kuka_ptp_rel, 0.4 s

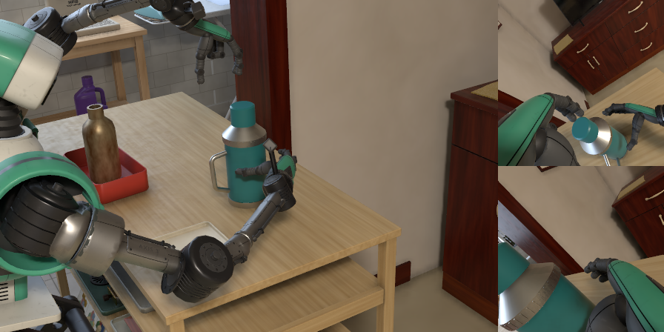R joints 62 13 -53 62 111 -27 15, 653 119 122, -14 97 -21, 99 15 1, 96, tips 16 -21 118, 21 115 119, 4 115 120, -13 115 116, -28 113 96. L joints 135 37 -95 92 87 -86 58, 560 118 370, 0 0 -100, -100 -6 0, 80, tips 15 1 124, 23 -94 125, 6 -95 125, -10 -40 66, -22 -39 60. Torso joints 206. Base. Camera -106 -1211 834, 43 79 -42, 86 -50 -6

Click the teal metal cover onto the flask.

R: PTP_REL {A1 -0.72, A2 6.32, A3 4.64, A4 2.10, A5 2.32, A6 -6.37, A7 -1.53}
R: SET_thumb({thumb_x -2.1, thumb_y -0.3, thumb_z 0.4})
L: GRIP(80.1)
